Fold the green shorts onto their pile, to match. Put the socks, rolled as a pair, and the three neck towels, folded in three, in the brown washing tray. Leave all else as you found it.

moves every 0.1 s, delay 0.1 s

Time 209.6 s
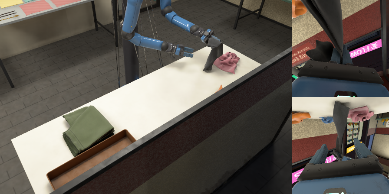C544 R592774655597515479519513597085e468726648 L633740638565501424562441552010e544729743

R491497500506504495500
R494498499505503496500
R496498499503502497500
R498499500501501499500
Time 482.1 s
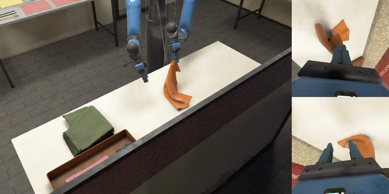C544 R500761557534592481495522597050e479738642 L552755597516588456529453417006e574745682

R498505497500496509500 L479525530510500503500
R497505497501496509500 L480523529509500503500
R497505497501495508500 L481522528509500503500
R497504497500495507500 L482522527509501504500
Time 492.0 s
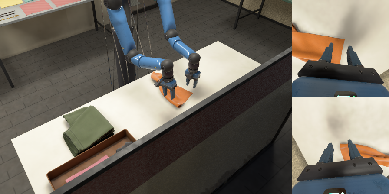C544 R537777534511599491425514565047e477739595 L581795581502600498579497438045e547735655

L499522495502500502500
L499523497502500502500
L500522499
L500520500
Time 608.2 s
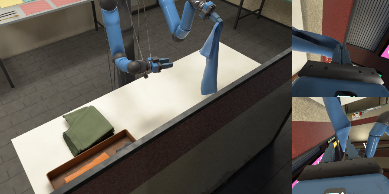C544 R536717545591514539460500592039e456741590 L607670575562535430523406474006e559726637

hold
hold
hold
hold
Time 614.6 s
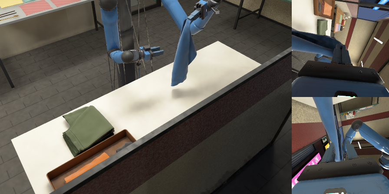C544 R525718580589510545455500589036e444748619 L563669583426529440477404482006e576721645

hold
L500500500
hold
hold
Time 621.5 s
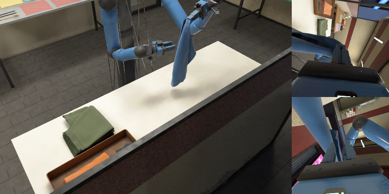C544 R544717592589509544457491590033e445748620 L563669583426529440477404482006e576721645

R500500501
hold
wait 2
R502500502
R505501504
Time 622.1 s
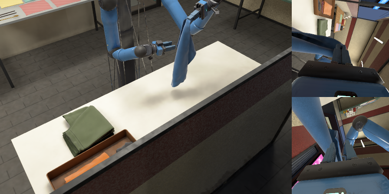C544 R544717593589509544457491590033e445748620 L563669583426529440477404482006e576721645

R508502505500501500500
R509502506
R510502507
R511501507
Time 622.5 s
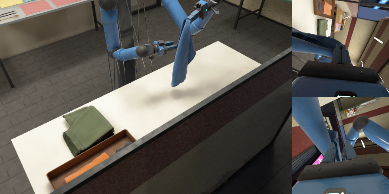C544 R547718595590509543457491590033e445748621 L563669583426529440477404482006e576721645

R511501506
R510501505
R508500504
R507499503
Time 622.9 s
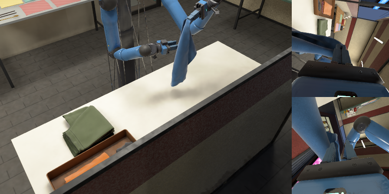C544 R552718597590509543457491590033e446748620 L563669583426529440477404482006e576721645

R504500501
hold
hold
hold
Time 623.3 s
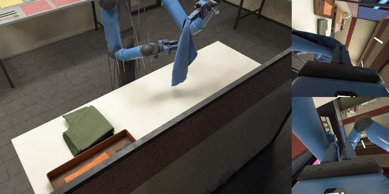C544 R554718598590509543457491590033e447748619 L563669583426529440477404482006e576721645

hold
hold
hold
hold
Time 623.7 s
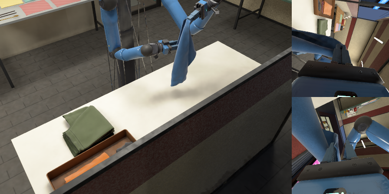C544 R554718598590509543457491590033e447748619 L563669583426529440477404482006e576721645

hold
hold
hold
hold
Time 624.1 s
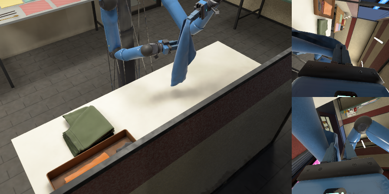C544 R554718598590509543457491590033e447748619 L563669583426529440477404482006e576721645

hold
hold
hold
hold
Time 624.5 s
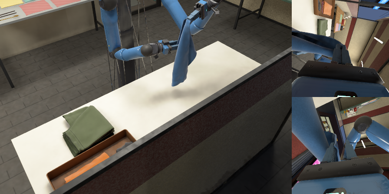C544 R554718598590509543457491590033e447748619 L563669583426529440477404482006e576721645

hold
hold
hold
hold
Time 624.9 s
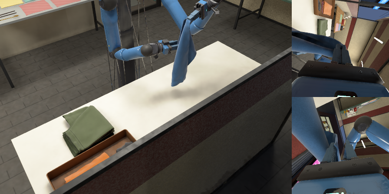C544 R554718598590509543457491590033e447748619 L563669583426529440477404482006e576721645

hold
hold
hold
hold
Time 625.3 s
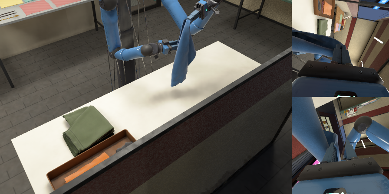C544 R554718598590509543457491590033e447748619 L563669583426529440477404482006e576721645

hold
hold
hold
hold
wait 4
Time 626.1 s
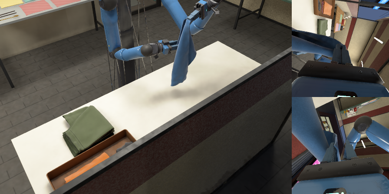C544 R554718598590509543457491590033e447748619 L563669583426529440477404482006e576721645

hold
hold
hold
hold
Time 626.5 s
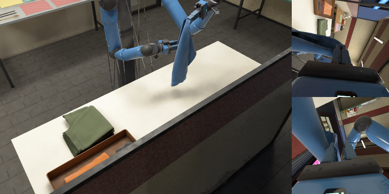C544 R554718598590509543457491590033e447748619 L563669583426529440477404482006e576721645

hold
hold
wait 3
R500499500500500500493
R501499499500500500487
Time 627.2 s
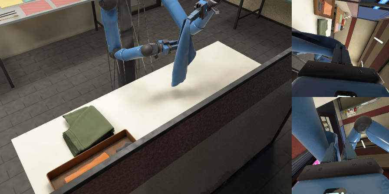C544 R554718598590509543457491590033e447748619 L563669583426529440477404482006e576721645

hold
R501500499500500500484
R501500499
R501500499500500500495
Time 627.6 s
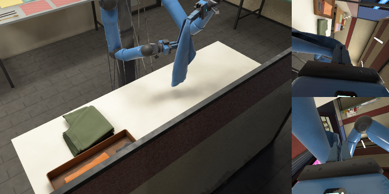C544 R555718597590509543457491590013e447748619 L563669583426529440477404482006e576721645

R501500499
R501499499500499500495
R501499499
R501500499
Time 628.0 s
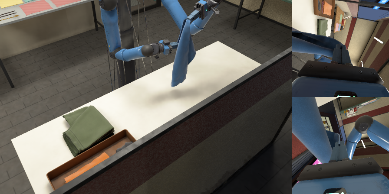C544 R555718597589509544457491590003e448748618 L563669583426529440477404482006e576721645

R501500499
hold
hold
hold
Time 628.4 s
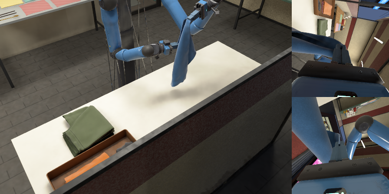C544 R555718596589509544456491590003e448748618 L563669583426529440477404482006e576721645

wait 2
R499499497497501501500 L501500499500498500500
R498499493495503502500 L503500498500495500500
R497499491493503503500 L504500497500493500500
R496499491492503503500 L504500496500493500500
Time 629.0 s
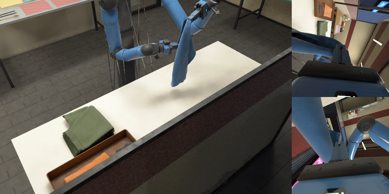C544 R555718594590513541459495591003e449748617 L564669582429530436478404480006e576722646

R496499489492504503500 L504501496500492500500
R496498488491504504500 L505501496501491500500
R496497487490505504500 L505501495501490500500
R495497485489505504500 L506502495500490500500
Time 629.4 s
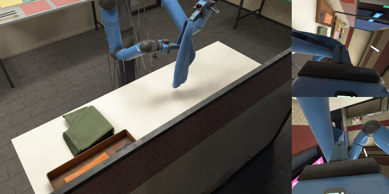C544 R553717590591523534464505593003e450747616 L566670581438530428481405477006e575723647

R494497483489505504500 L506502495500489500500
R494497481488505504500 L506502494501488500500
R493496480487506505500 L506503494501488500500
R491494478487506505500 L507503494501487500500
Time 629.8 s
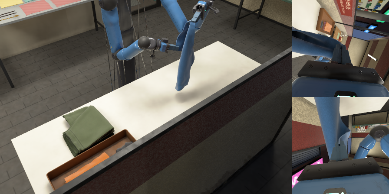C544 R551716582592533522470519594003e452747613 L568671578451531419485405473006e573725648

R491494477487506505500 L508504494501486500500
R491493476486506505500 L508504493501486500500
R491492475486506506500 L508504493500486500500
R491490474485507506500 L508505493500486500500
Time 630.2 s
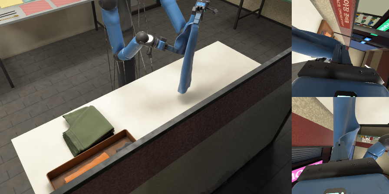C544 R547714571590543506476536590003e456746609 L572673575469532411491405469006e570728648

R491488474485507506500 L508506493501486500500
R492486474485506506500 L508505493501486500500
R493485473485506506500 L508505493501485500500
R494483473485507505500 L508506493501485500500
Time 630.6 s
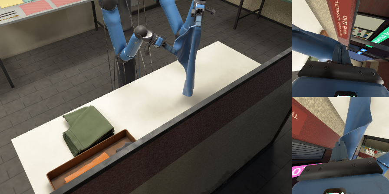C544 R543708560585551487481554582003e461744602 L576675572489533406498406467006e564730648

R496483475485507505500 L508506493501486500500
R498483477485507506500 L508506493501486500500
R500483478486506506500 L508506493501486500500
R501483479486506505500 L508506493501486499500
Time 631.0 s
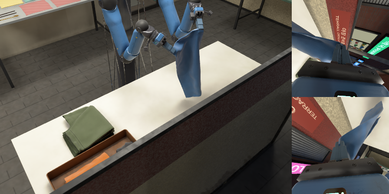C544 R541701549578553467483569570003e468740596 L579678568509535407505406466006e558732647

R502484480486506505500 L508506494501486499500
R502485482487506505500 L507506494500487500500
R503487484487506505500 L506507494500487500500
R504488486487506504500 L506506494501488500500
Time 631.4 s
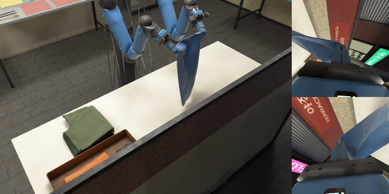C544 R542694540571551450482580557003e475737593 L583681565528535411512407467006e552734645

R504490487488505504500 L506505495501489500500
R504491488489504504500 L507505495500489500500
R504492489490504504500 L506505495500490500500
R504492490490504503500 L505505496501491500500
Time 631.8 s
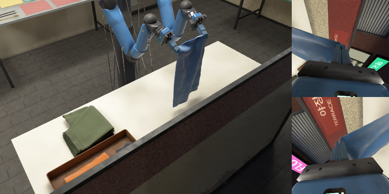C544 R544690534563545437480588544003e479735593 L586684563543536417518407468006e547734644

R504493492491504503500 L504505496501491500500
R504494493492504503500 L504504496500492500500
R504495494493503502500 L504503497500493500500
R504496495494502502500 L503502498500494500500
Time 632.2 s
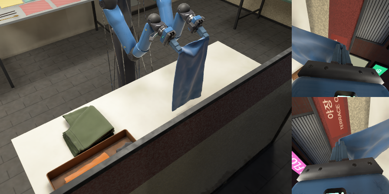C544 R546687530557540428478592534003e481734594 L588686561552537423522407470006e544734643

R502497497496501501500 L501501499
R500499500498501500500
hold
hold
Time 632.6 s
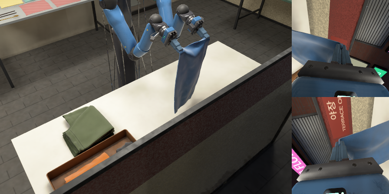C544 R547687529555537426478593530003e482734595 L588687560556537426523407471006e543734642

R500499500
hold
hold
R500499499
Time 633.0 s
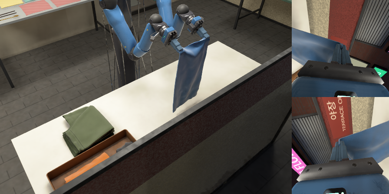C544 R547687529555537426478593530003e482734595 L588687561555537426523407471006e543734642

hold
hold
hold
hold
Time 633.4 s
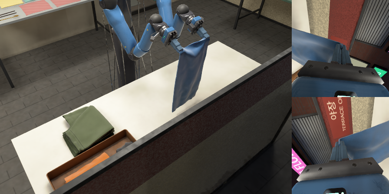C544 R547687529555537426478593530003e482734595 L588687560555537426523407470006e543734642

hold
hold
hold
hold
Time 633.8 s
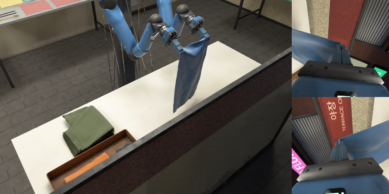C544 R547687529555537426478593530003e482734595 L588687560555537426523407470006e543734642

hold
hold
hold
hold
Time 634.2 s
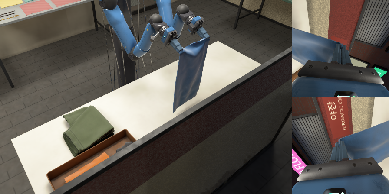C544 R547687529555537426478593530003e482734595 L588687560555537426523407470006e543734642

hold
hold
hold
hold
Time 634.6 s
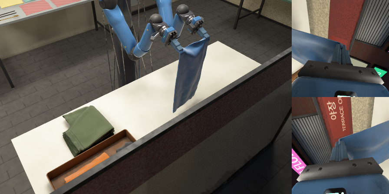C544 R547687529555537426478593530003e482734595 L588687560555537426523407470006e543734642

hold
hold
hold
hold
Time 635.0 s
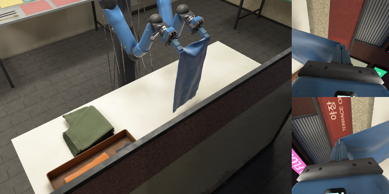C544 R547687529555537426478593530003e482734595 L588687560555537426523407470006e543734642

hold
hold
hold
hold
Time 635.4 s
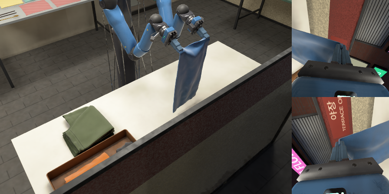C544 R547687529555537426478593530003e482734595 L588687560555537426523407470006e543734642

hold
hold
hold
R502502496 L505504497501500500500
R504505491500499501500 L509508493
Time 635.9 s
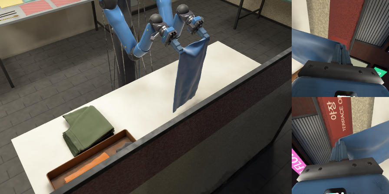C544 R547687529555537426478593530003e482734595 L588687560555537426523407470006e543734642

R505508489501499501500 L510511492501499500500
R504509490 L509512493501499501500
R502510494501500501500 L506513497502500501500
R499512500502500502500 L502515501502500501500
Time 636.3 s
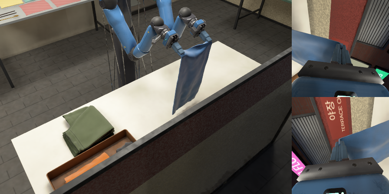C544 R549690525556539426477592531003e481734594 L592691557556539427523408469006e544734643

R497514505503499502500 L497517505503500502500
R494517508503499503500 L494519508504500503500
R491520511504500504500 L492520510504500503500
R489522514504500504500 L490522513504500504500
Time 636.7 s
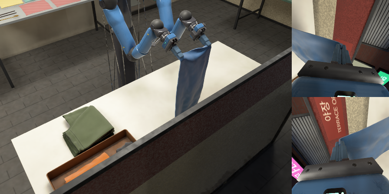C544 R548696526555543428473590534003e479736596 L592699559555544429526410465006e543737646

R488524516505500504500 L489522515505500504500
R487524517505500504500 L488522517505500504500
R487522517505500503500 L487522517505500504500
R486522517505500504500 L487522517505500503500
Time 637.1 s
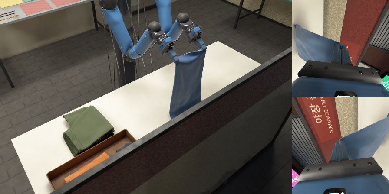C544 R543707532552551432469586540003e473740601 L587709565552552432531414459006e540740653

R486522517505500504500 L487521518505500503500
R486522519505500504500 L486521518505500504500
R485521520505500504500 L485521519505500504500
R484521521505500504500 L485521521505500504500
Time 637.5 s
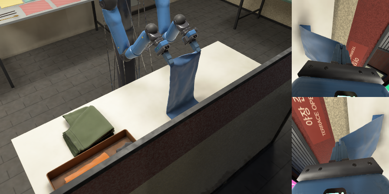C544 R537716540549559436464581547003e466744607 L581718573549559436535419453006e537744661

R483521522506500504500 L484520522505500504500
R483521523506500504500 L483521523506500504500
R482521524505500505500 L482521523506500504500
R482521524505500505500 L482520523505500504500
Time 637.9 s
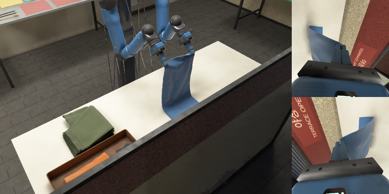C544 R529726550546566441460575553003e458746613 L574728582545567441540425446006e533746670

R482521524506500504500 L482520523505500504500
R482521524506500504500 L482520524506500505500
R482521524506500504500 L482520524506500505500
R482521524506500505500 L482521523505500504500
